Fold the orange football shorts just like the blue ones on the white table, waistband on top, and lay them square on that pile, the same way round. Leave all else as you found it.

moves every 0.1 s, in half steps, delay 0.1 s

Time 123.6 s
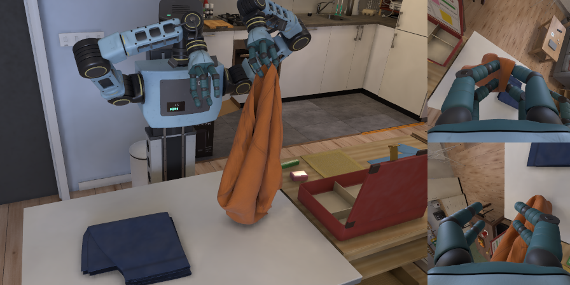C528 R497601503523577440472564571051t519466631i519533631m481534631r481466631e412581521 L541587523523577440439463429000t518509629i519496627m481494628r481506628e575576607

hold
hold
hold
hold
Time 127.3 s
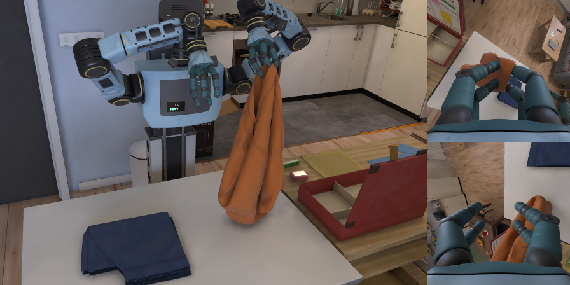C528 R497601502523577440472564571052t519466631i519534631m481534631r481466631e412581521 L541587523523577440439463429000t518509629i519496627m481494628r481506628e575576607

R474506495521528481500m500502500
R472508495524530479500t500497500i500503500m500503500r500497500
R471508493524532477500
R470510494524532477500t500497500i500503500m500503500r500498500
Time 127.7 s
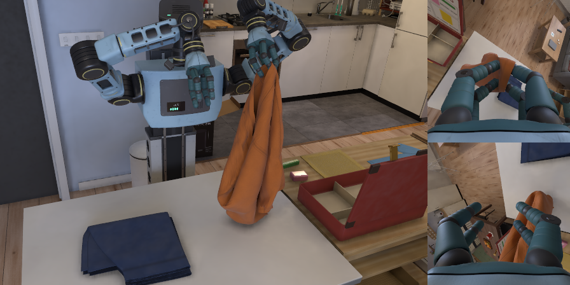C528 R494602502523580445487559580056t519464631i519536631m481536631r481464631e410583520 L541587523523577440439463429000t518509629i519496627m481494628r481506628e575576607

R473510493524532477500i500502500r500498500
R472510495524532477500t500498500i500502500m500503500r500498500
R472510495526532480500r500498500
R474510495526532480500t500498500i500502500m500503500r500497500
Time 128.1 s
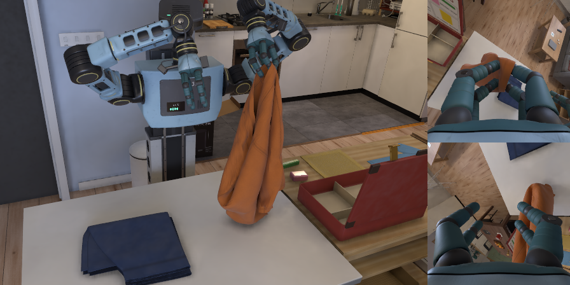C528 R490604500524584452509547588061t519461631i519538631m481538631r481462631e406586519 L541587523523577440439463429000t518509629i519496627m481494628r481506628e575576607

R474510495526532478500i500502500m500502500r500498500e473514499
R476510496524532477500t500498500i500503500m500502500r500497500
R476510496524532477500t500498500
R478510496524532479500t500498500i500503500m500503500r500497500
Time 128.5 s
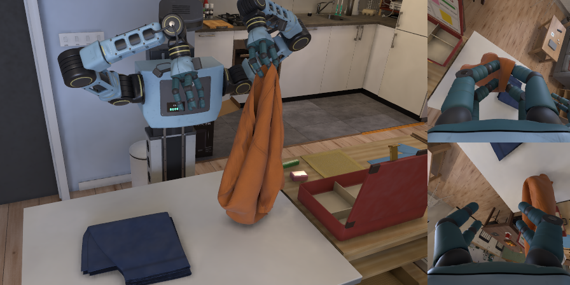C528 R486606499527588460530532590065t519459631i519540631m481541631r481460631e401588518 L541587523523577440439463429000t518509629i519496627m481494628r481506628e575576607

R480510497524532479500t500498500m500502500r500498500
R480510497526532478500t500498500i500503500m500503500r500498500
R482510497526532478500t500498500i500502500
R482510497524532477500t500498500i500503500m500503500r500497500
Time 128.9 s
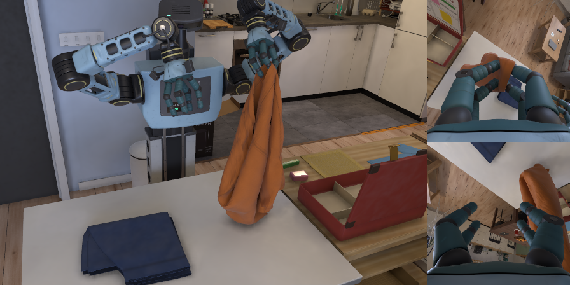C528 R483608499531589467548515586069t519457631i519543631m481543631r481457631e397591518 L541587523523577440439463429000t518509629i519496627m481494628r481506628e575576607

R484512498524532477500t500498500i500502500r500498500
R484512500524532477500t500497500i500502500m500503500r500497500
R485512500524532479500t500498500i500502500m500502500
R487512501524532479500t500498500i500502500m500502500r500497500
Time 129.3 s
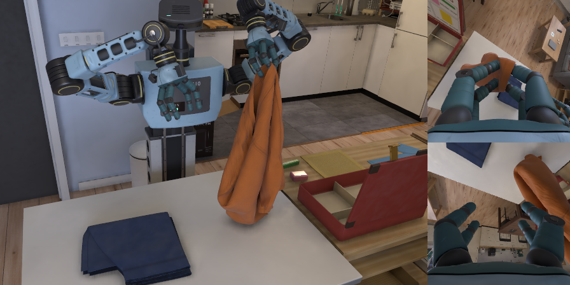C528 R480610498537589474564496577074t518455631i519545631m481545631r481455631e392595518 L541587523523577440439463429000t518509629i519496627m481494628r481506628e575576607

R489512501526530480500i500502500e472516505
R491512502526530478500t500498500i500503500m500502500r500498500
R491512502526532478500r500498500
R493512502526532478500
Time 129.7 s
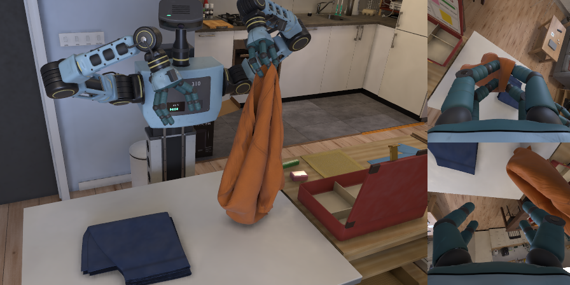C528 R479612498543588480575478563078t518453631i519547631m481547631r481453631e387598518 L541587523523577440439463429000t518509629i519496627m481494628r481506628e575576607

R495512503532530481500
R498512501538526487500
R498512501544524489500
R500514502546522491500
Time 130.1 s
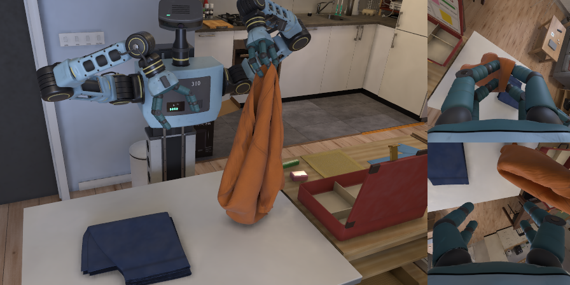C528 R478614498550586487581460544081t518452631i519549631m481548631r481452631e384601519 L540587523523577440439464429000t518509629i519496627m481494628r481506628e575576607

R498514501546522491500
R498514501546522491500
R498514501548524492500
R497514503548524492500e494514499
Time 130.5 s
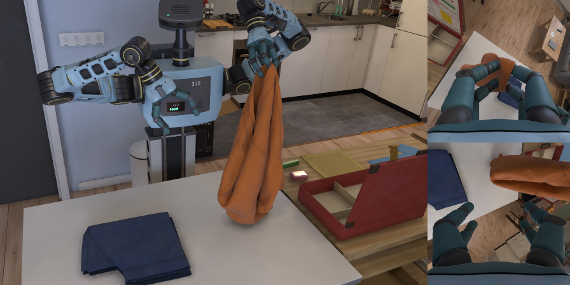C528 R478616498553585502582448522081t518452631i519549631m481548631r481451631e384604518 L541587523523577440439464429000t518509629i519496627m481494628r481506628e575576607

R500514502548524492500
R499514504546522491500
R499516504546522491500
R499516504546522489500
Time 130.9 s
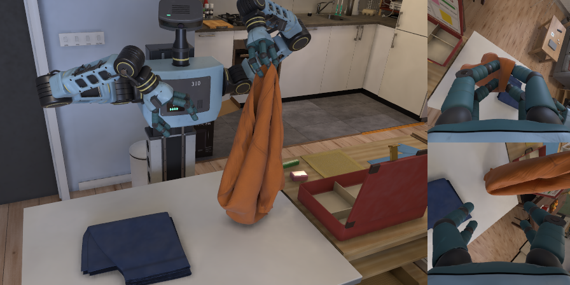C528 R478618499558580517581442496081t518452631i519549631m481548631r481451631e383607518 L540587523523577440439464429000t518509629i519496627m481494628r481506628e575576607

R499516504548524490500
R499516504548524490500
R501516504548522492500
R501516504548522492500
